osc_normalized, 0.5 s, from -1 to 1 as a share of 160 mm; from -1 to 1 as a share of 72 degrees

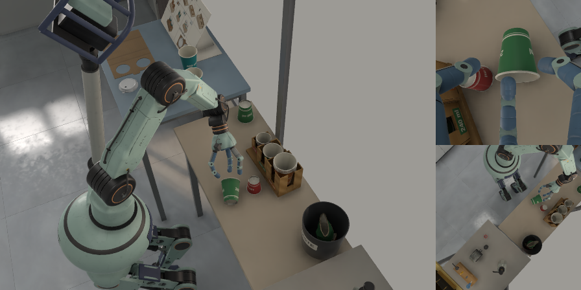R 362 97 92, 9 -66 -75, -66 53 -54, 51, tips 0 -46 146, 41 24 146, 5 -3 135. Base. Camera 249 -868 1437, 5 63 -77, 99 -15 -6

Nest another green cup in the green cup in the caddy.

[0.000, 0.000, 0.000, 0.000, 0.000, 0.000, 0.05, 0.000, -0.086, 0.000, 0.064, 0.039, 0.000, 0.000, 0.000, 0.000, 0.000, 0.000, 0.000]
